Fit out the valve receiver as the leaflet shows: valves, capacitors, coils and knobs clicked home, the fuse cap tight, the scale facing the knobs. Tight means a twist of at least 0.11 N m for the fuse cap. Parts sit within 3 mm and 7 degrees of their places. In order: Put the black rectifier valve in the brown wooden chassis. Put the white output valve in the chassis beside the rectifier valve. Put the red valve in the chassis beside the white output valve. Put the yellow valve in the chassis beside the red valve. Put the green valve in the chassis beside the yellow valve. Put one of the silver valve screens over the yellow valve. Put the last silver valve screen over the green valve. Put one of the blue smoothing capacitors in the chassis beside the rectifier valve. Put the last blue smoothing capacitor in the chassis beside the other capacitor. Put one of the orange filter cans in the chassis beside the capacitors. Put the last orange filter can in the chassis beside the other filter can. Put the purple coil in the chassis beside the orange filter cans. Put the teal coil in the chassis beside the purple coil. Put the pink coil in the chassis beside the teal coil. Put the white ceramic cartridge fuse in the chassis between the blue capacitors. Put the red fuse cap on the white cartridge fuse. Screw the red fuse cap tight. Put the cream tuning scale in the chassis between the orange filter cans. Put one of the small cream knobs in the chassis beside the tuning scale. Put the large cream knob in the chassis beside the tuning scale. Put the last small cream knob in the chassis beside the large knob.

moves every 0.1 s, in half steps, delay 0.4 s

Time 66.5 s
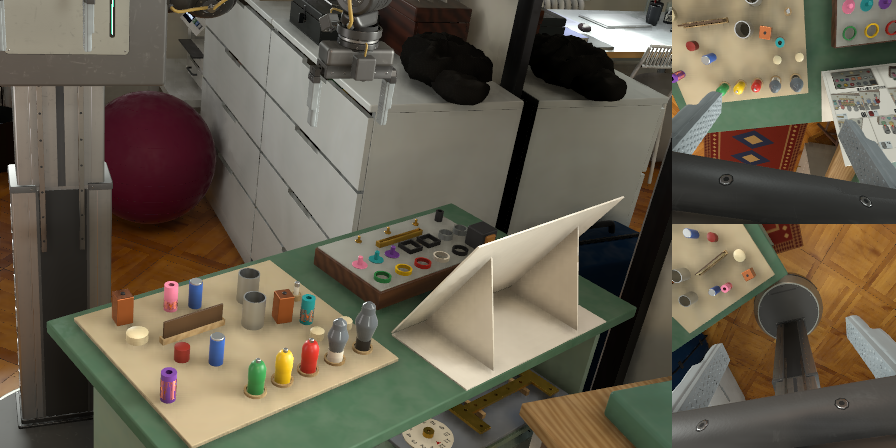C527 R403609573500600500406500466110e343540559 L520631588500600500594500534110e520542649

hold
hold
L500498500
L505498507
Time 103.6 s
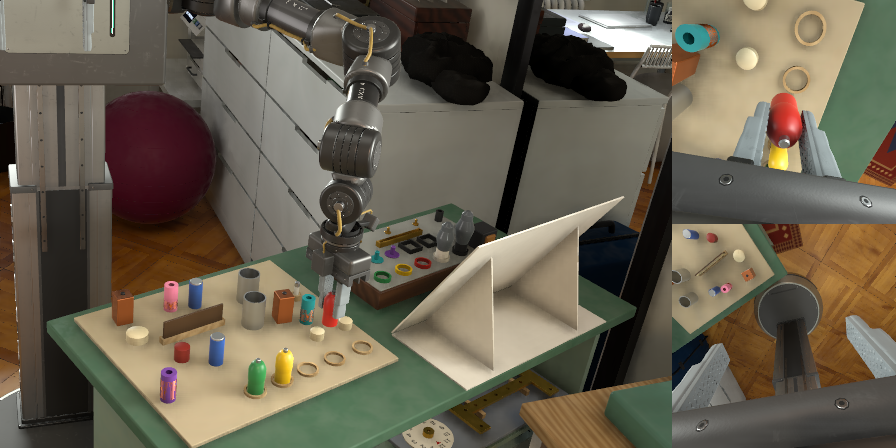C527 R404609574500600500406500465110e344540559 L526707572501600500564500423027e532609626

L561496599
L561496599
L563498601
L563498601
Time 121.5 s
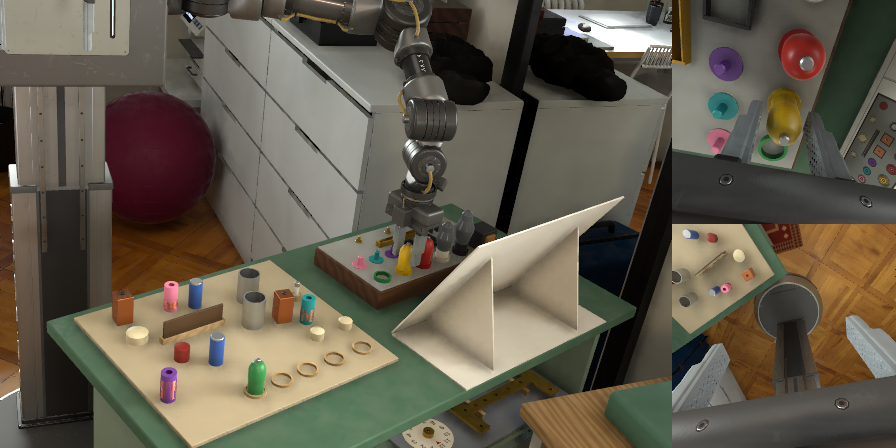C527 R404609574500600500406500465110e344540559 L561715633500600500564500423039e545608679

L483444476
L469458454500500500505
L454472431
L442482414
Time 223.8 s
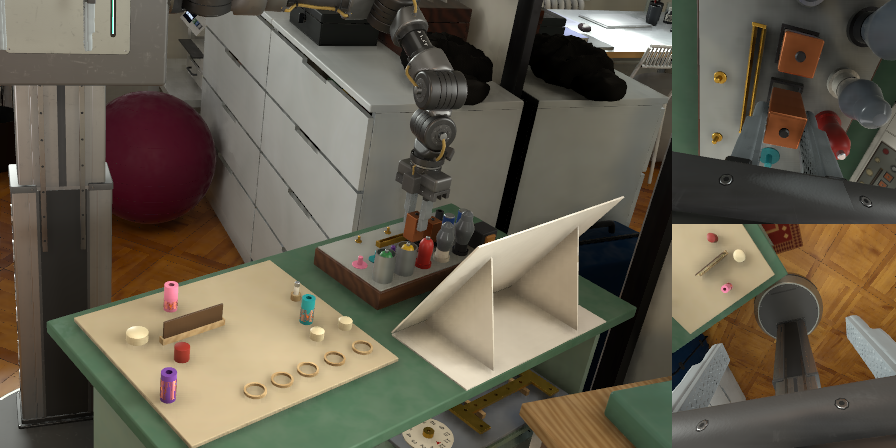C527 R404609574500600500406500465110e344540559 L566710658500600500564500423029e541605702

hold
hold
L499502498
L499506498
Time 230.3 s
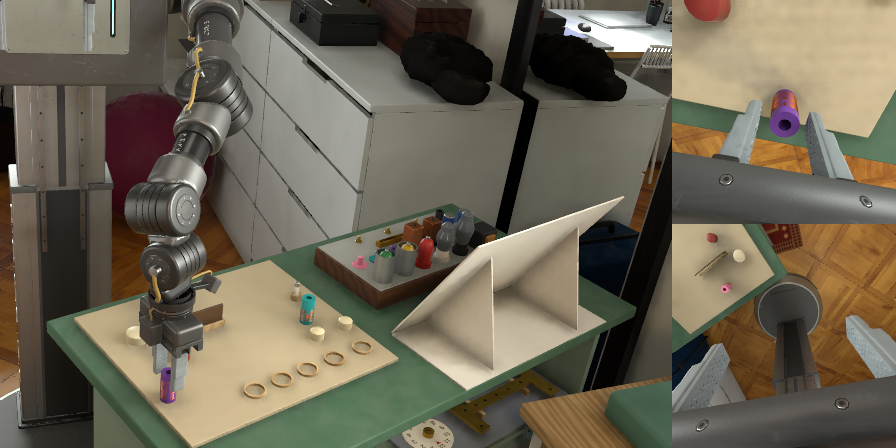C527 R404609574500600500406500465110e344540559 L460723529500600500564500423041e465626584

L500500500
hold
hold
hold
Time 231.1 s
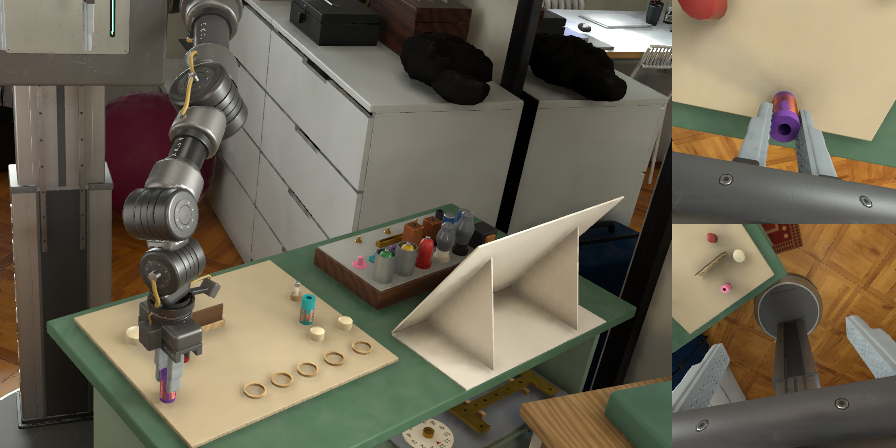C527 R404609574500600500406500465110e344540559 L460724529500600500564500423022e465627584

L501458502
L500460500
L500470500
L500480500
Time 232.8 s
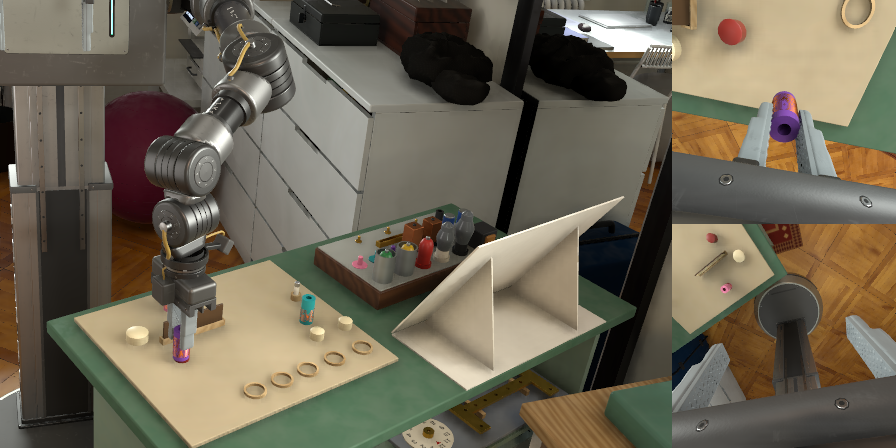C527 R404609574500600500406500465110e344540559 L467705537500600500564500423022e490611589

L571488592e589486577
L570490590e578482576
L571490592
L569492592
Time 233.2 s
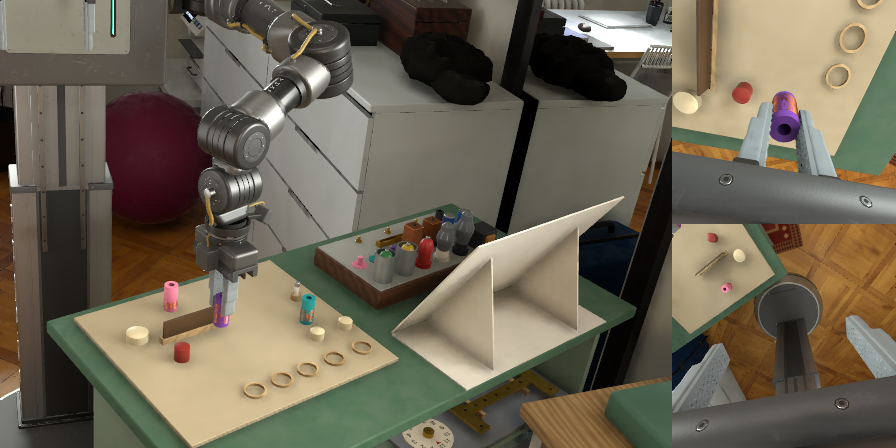C527 R404609574500600500406500465110e344540559 L481700555500600500564500423022e512607602

L569496592
L570494590
L568496590
L568496590
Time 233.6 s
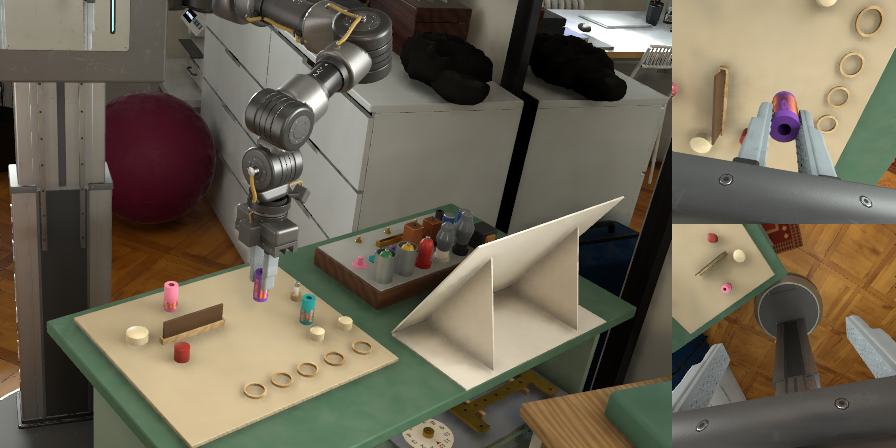C527 R404609574500600500406500466110e344539558 L495698573500600500564500423022e527605619

L568496590
L571498592
L568500588
L568500590
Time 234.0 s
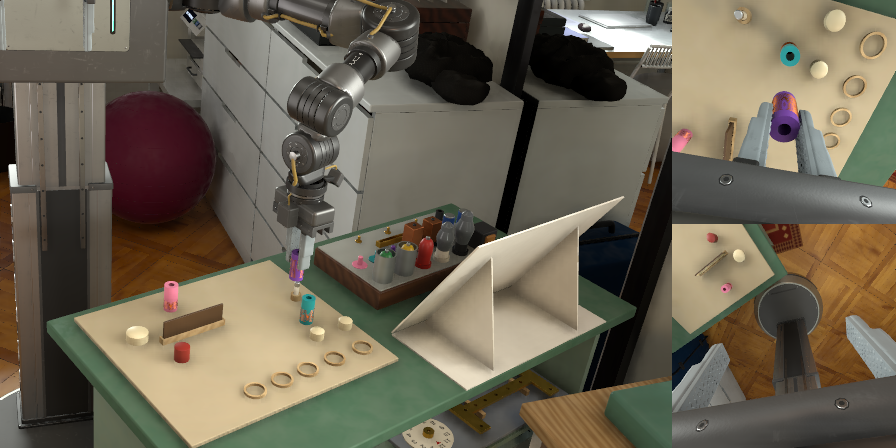C527 R404609574500600500406500465110e344539558 L510697591500600500564500423022e538604639

L568498588
L571498592
L570500590
L568500588
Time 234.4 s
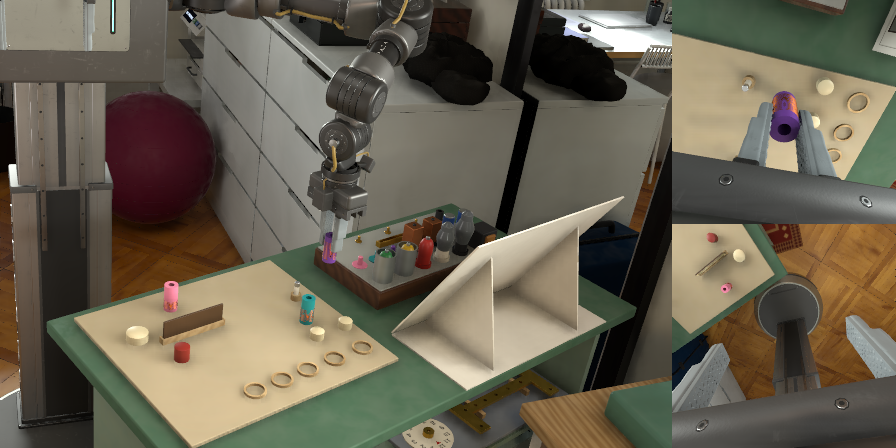C527 R404609574500600500406500465110e344539558 L524697609500600500564500423022e544603661

L568500590
L568500588
L564504585
L555516572e485508560
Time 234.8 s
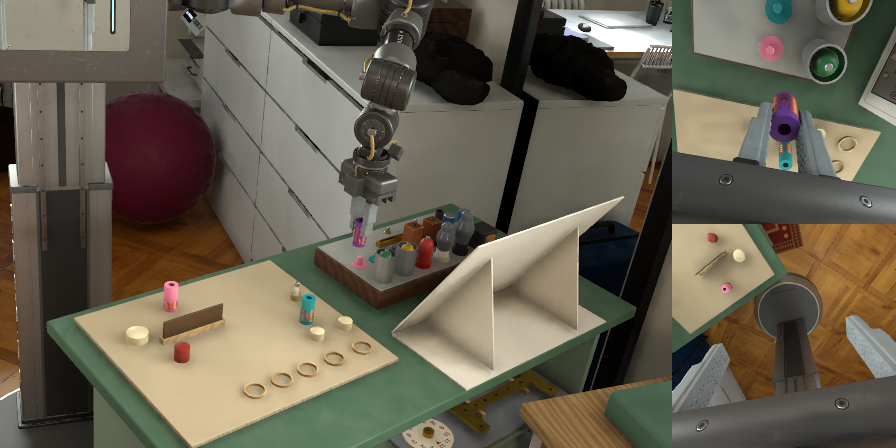C527 R404609574500600500406500465110e344539558 L539697628500600500564500423022e545603683

L543528555
L527542535
L512546515
L503540503
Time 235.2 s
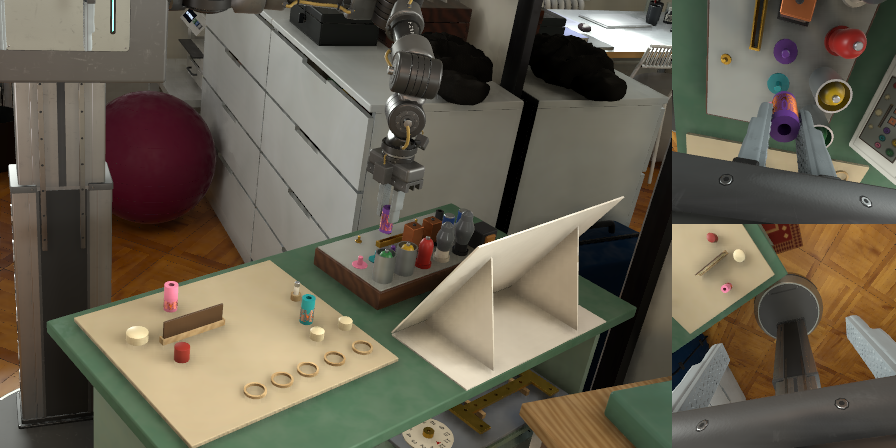C527 R404609574500600500406500465110e344539558 L552699645500600500564500423022e542603699

L500526500
L500512500
hold
hold
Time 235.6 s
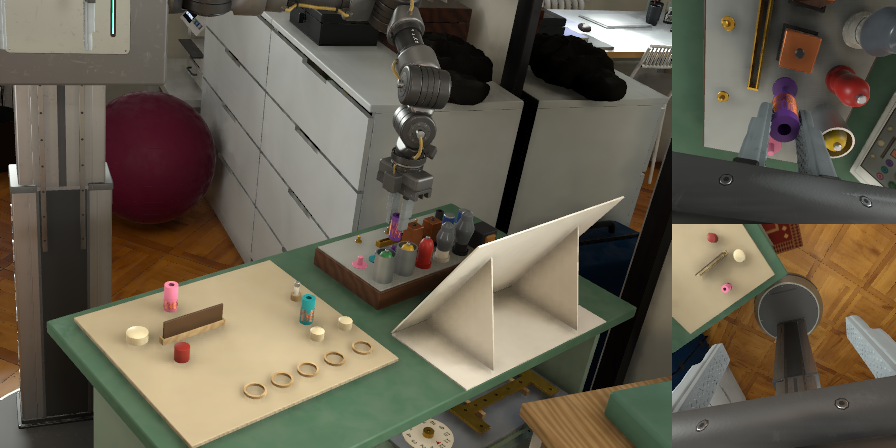C527 R404609574500600500406500465110e344540559 L556707649500600500564500423022e542605699

hold
hold
L499500498
hold
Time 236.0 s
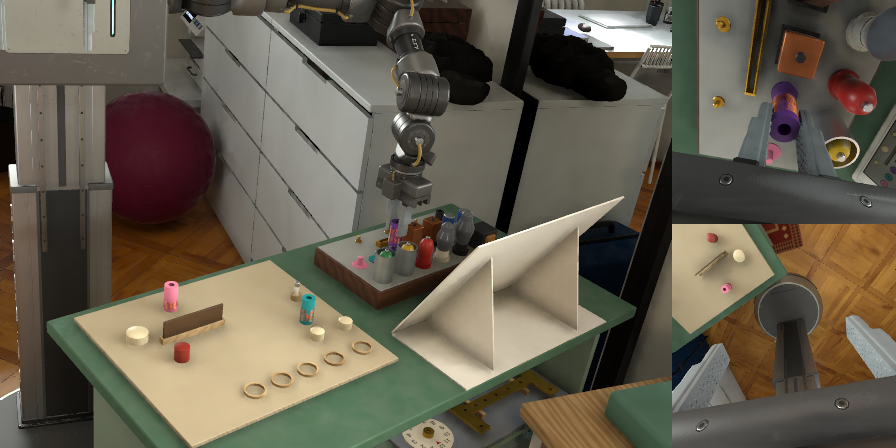C527 R404609574500600500406500465110e344540559 L556709649500600500564500423022e542605699

L499500498
hold
hold
hold
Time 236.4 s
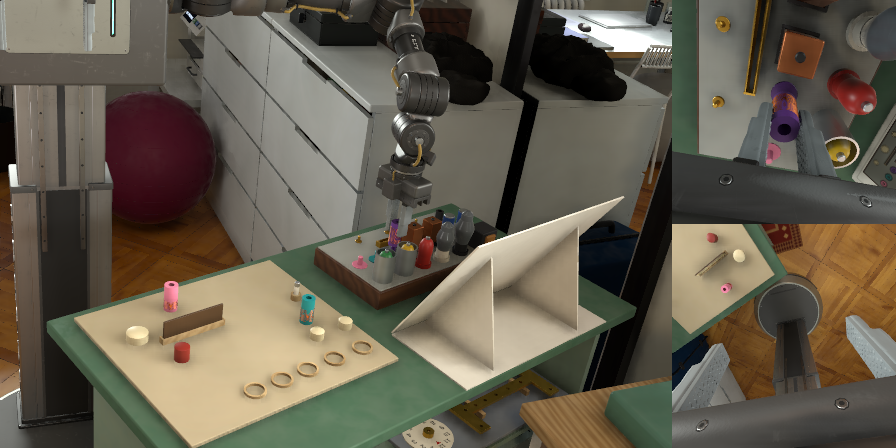C527 R404609574500600500406500465110e344540559 L556709649500600500564500423022e542605698

L500502500
L500504500
L498508501
L498512501
L500514500
L499514498
L500514500
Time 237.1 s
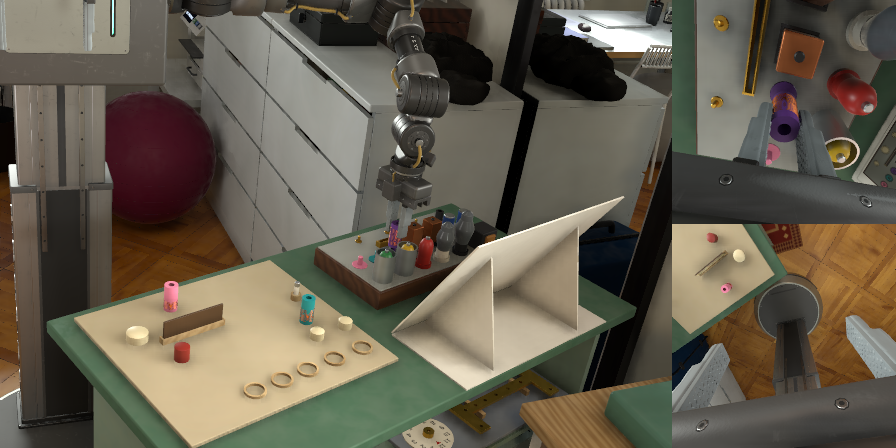C527 R404609574500600500406500465110e344540559 L556710649500600500564500423022e542605698

L500514500
L500514500
L500512500
L500508500
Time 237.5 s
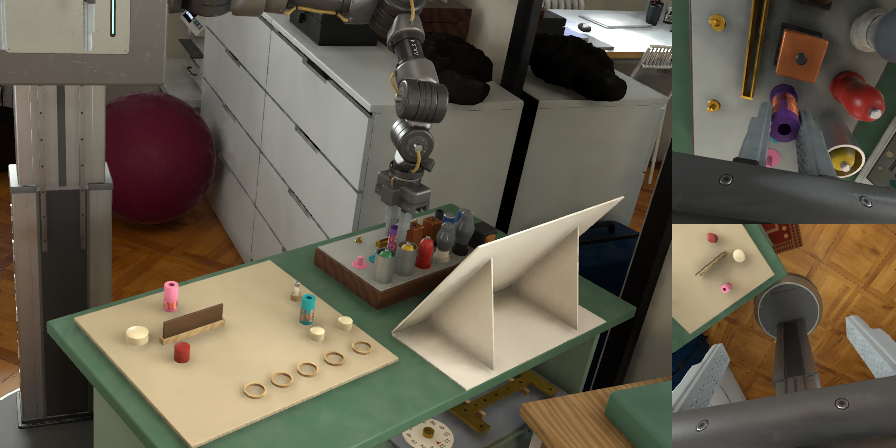C527 R404609574500600500406500465110e344540559 L556713649500600500564500423022e543606696

hold
L499502498
L499498498
hold
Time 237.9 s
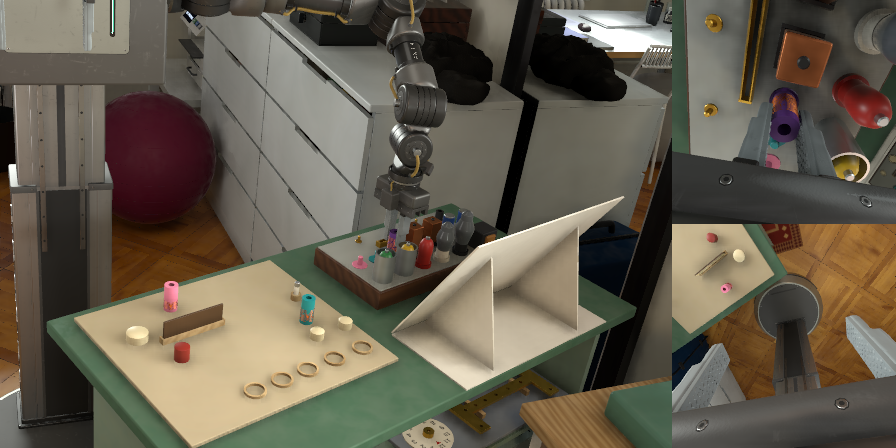C527 R404609574500600500406500465110e344540559 L556715649500600500564500423022e543607695

hold
hold
L499498498500500500514
hold
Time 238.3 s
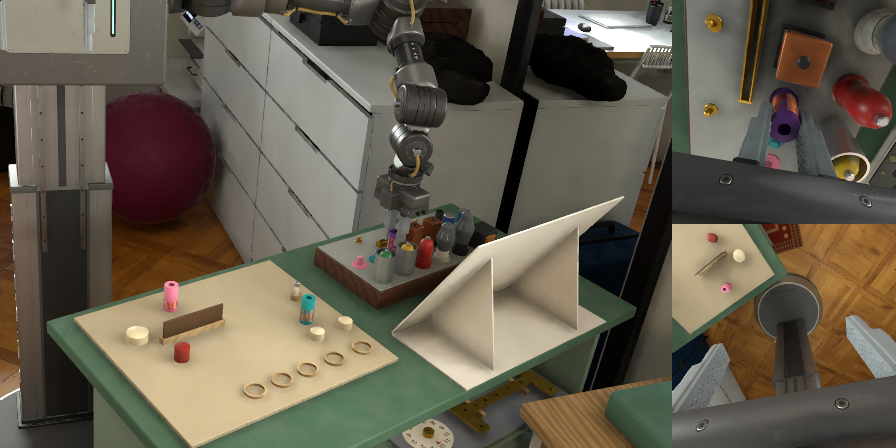C527 R404609574500600500406500465110e344540559 L556715649500600500564500423022e543607696

hold
hold
L501492502
L501482502
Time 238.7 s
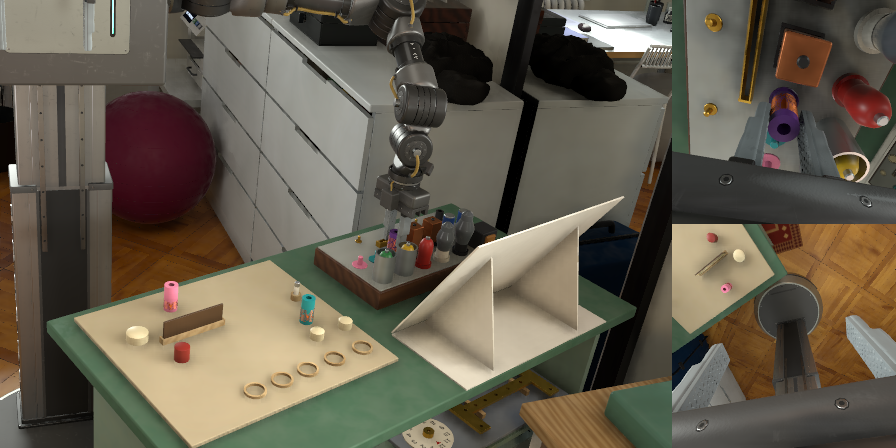C527 R404609574500600500406500465110e344540559 L556714649500600500564500423036e543607696

L497464497
L490444489
L477438472500502500500
L461446450500506500500
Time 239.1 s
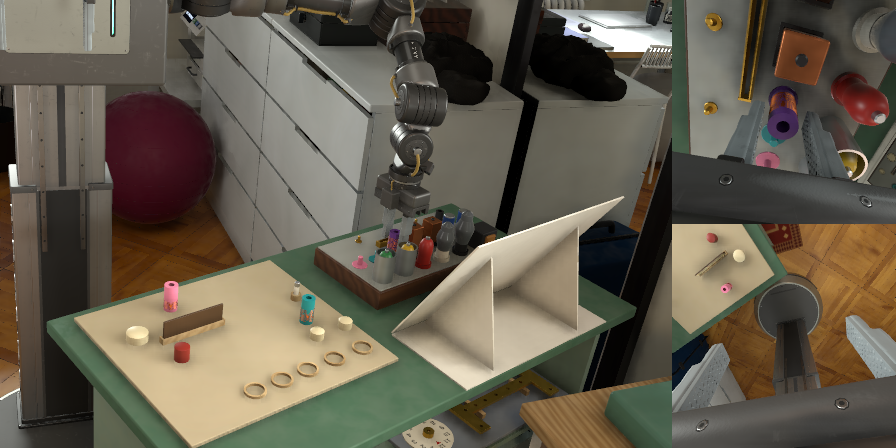C527 R404609574500600500406500465110e344540559 L556713649500600500564500423036e543606696

L445462428501510502505
L435478413501512502500
L430492406502514499500
L430500404500514500500e511504400
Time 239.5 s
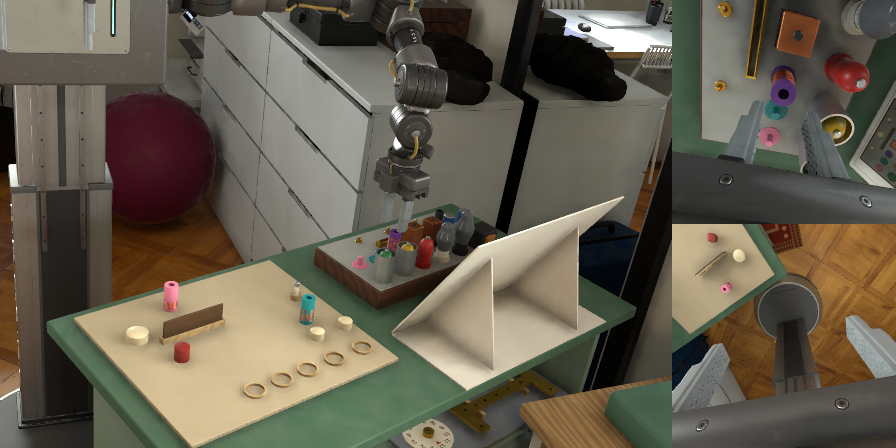C527 R404609574500600500406500465110e344540559 L552702644500600499563499422036e542604697

L428504405500514500500e506504396
L430504406500514500500e500504392
L429510407500514500500
L430516406500514500500
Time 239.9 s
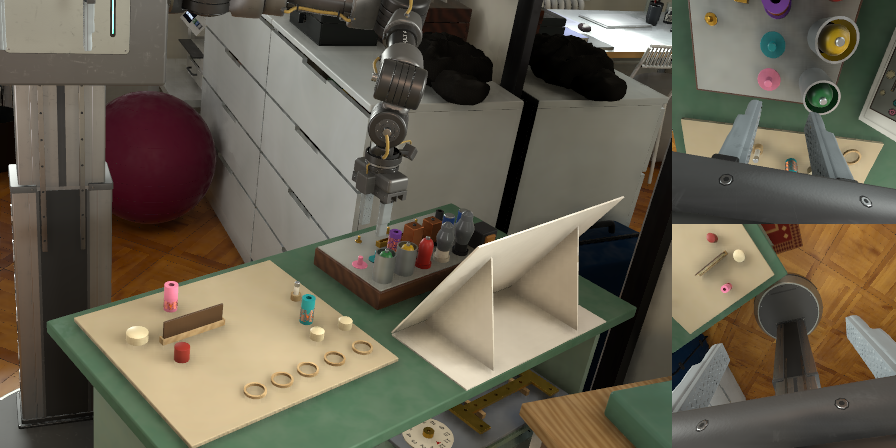C527 R404609574500600500406500465110e344540559 L538699625500600500555500417041e545605680

L434524411501512502500
L440534421501510502500
L453544438498508501500
L470552464
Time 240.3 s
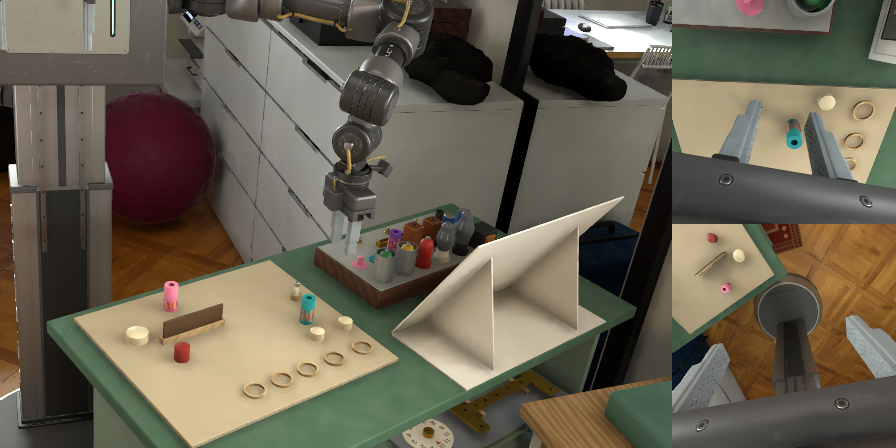C527 R404609574500600500406500465110e344540559 L523701606501600500547500412041e544607658

L488546485
L497536497
L500520500
L500508500
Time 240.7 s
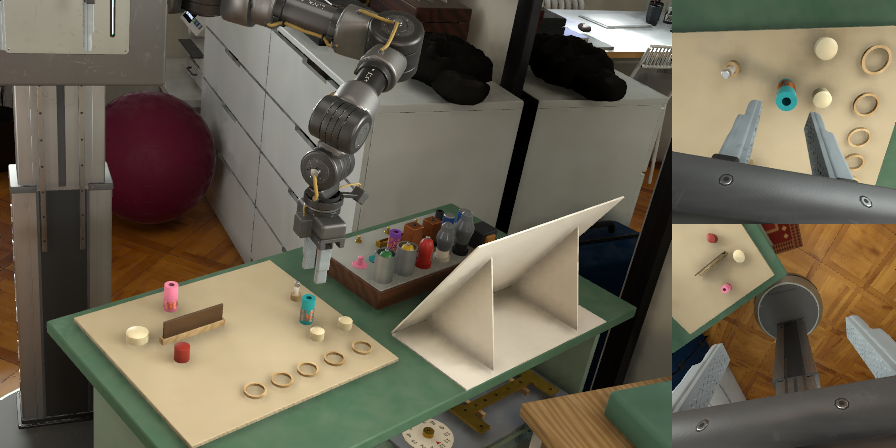C527 R404609574500600500406500465110e344540559 L513709593500600500542500409041e539613642

hold
hold
hold
hold
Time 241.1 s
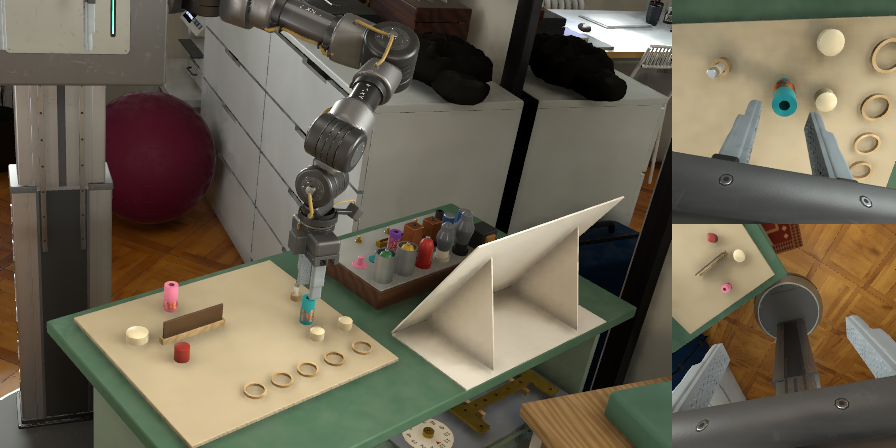C527 R404609574500600500406500465110e344540559 L513715593500600500542500409041e538616641

hold
hold
L501500502
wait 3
L501510502
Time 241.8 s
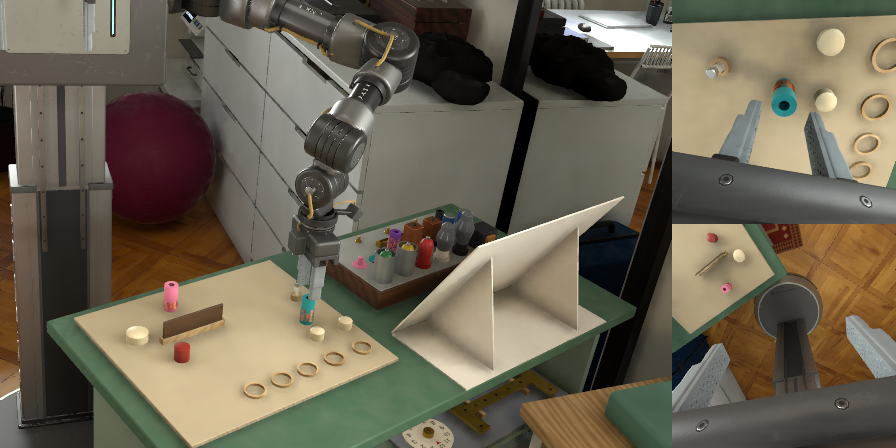C527 R404609574500600500406500465110e344540559 L513715593500600500542500409041e538616641

L503522501e495508491
L503536501e495512493
L501542502
L501536502
L500524500
hold
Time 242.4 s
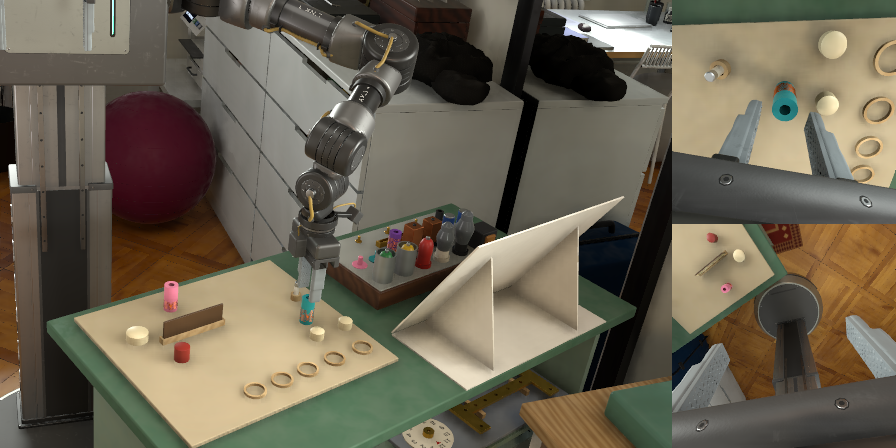C527 R404609574500600500406500465110e344540559 L513718593500600500542500409041e537618640

hold
hold
L500500500500500500460
L500500500500500500460
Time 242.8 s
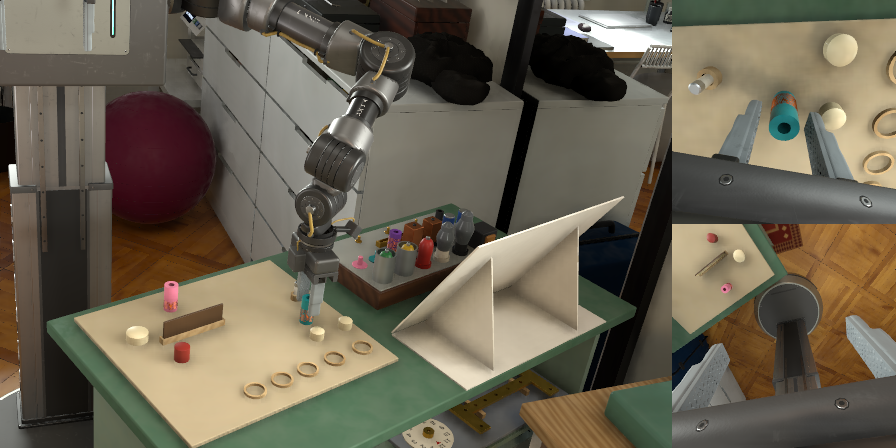C527 R404609574500600500406500465110e344540559 L514724593500600500542500409041e536621639

L500500500500500500460
hold
hold
hold
L498496501
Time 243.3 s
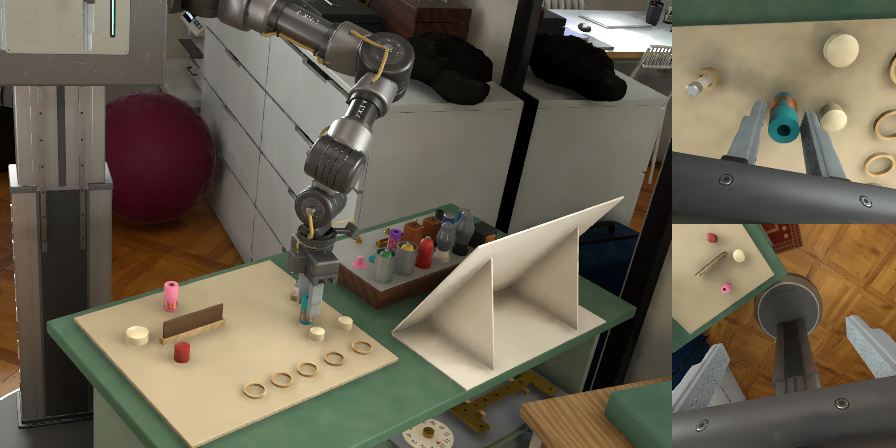C527 R404609574500600500406500465110e344540559 L514724593500600500542500409024e536621639

L498492501
L500480500
L500468500
L500460500
L501460502
L500464500
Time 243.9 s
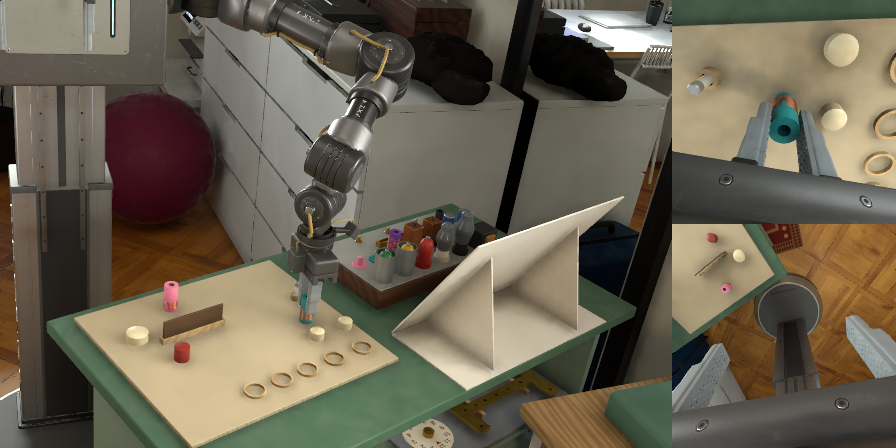C527 R404609574500600500406500465110e344540559 L513723593500600500542500409024e537620640

L499474498
L500486500
hold
hold
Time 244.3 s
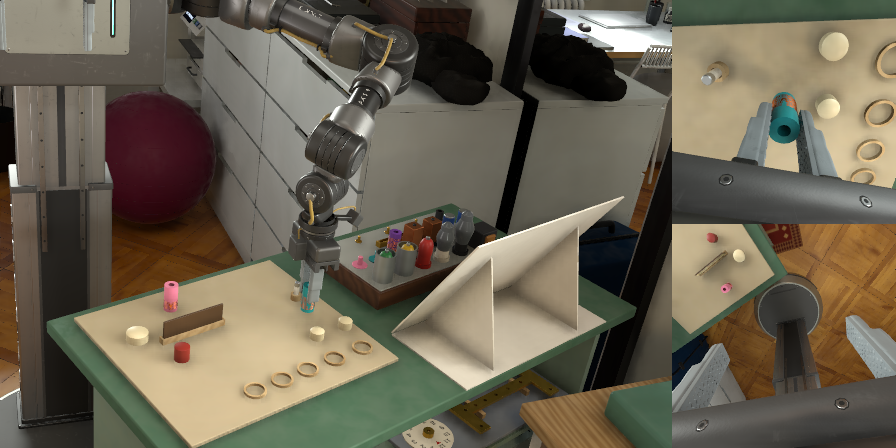C527 R404609574500600500406500465110e344540559 L514716594500600499542500409024e538616641

hold
L501490504
L505478509
L518464526
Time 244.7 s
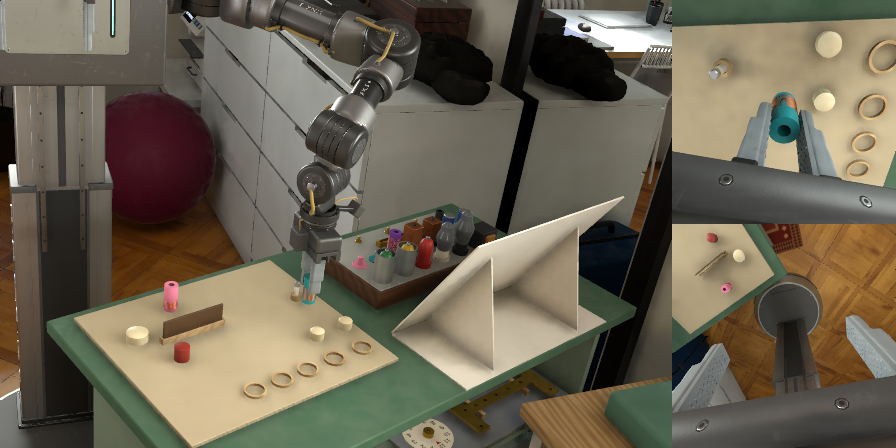C527 R404609574500600500406500465110e344540559 L514713593500600500542500409024e538615641

L532458548
L546462571
L556472586
L561482593e518478604
L563488592
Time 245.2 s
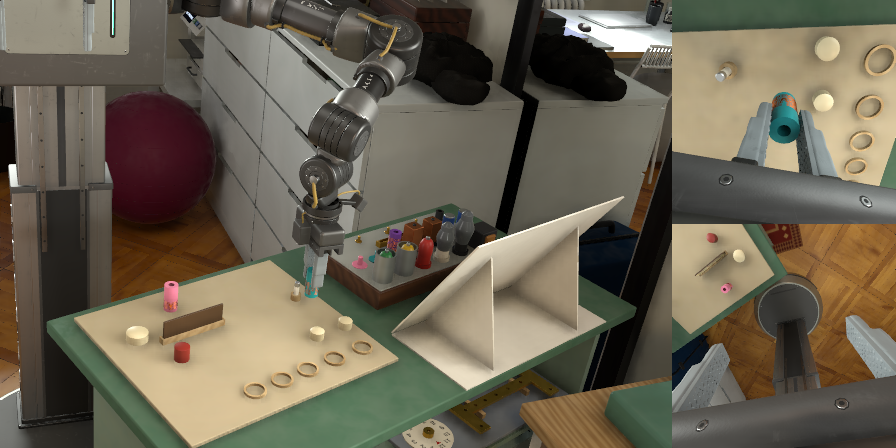C527 R404609574500600500406500465110e344540559 L516708597500600500542500409024e541611648

L563494592
L563496594
L560498591
L555500584
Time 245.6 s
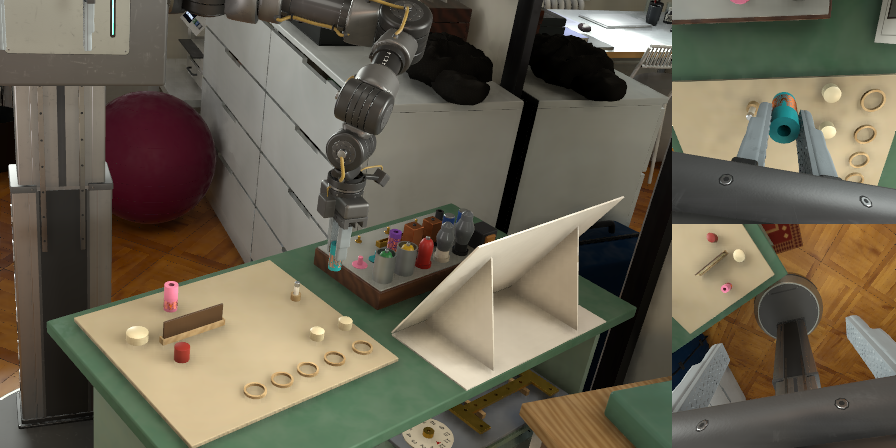C527 R404609574500600500406500465110e344540559 L528703614500600499542499409024e545607669

L546504571
L536508553
L521518531
L510528516
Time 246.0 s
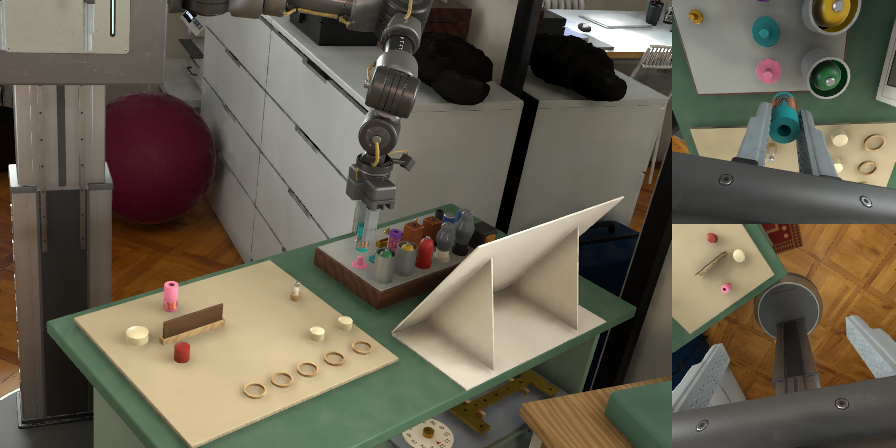C527 R404609574500600500406500465110e344540559 L540702632500600499542500409024e544605689

L502528506
L500522500
L500512500
L500504500
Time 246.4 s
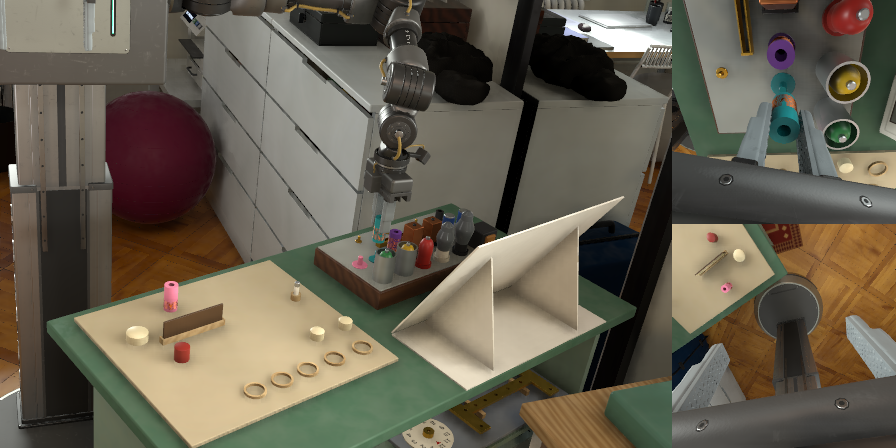C527 R404609574500600500406500465110e344540559 L547705642500600500542500409024e543605695

hold
hold
hold
L500500500503500497500
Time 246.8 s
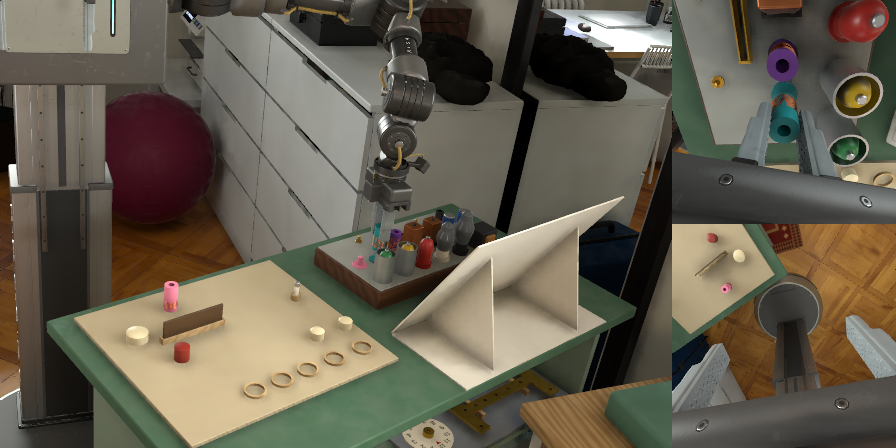C527 R404609574500600500406500465110e344540559 L547709642500600500542500409024e543606694

L503502501504500492500
L503506501
L500510500501500497500
L498514501
L498514501
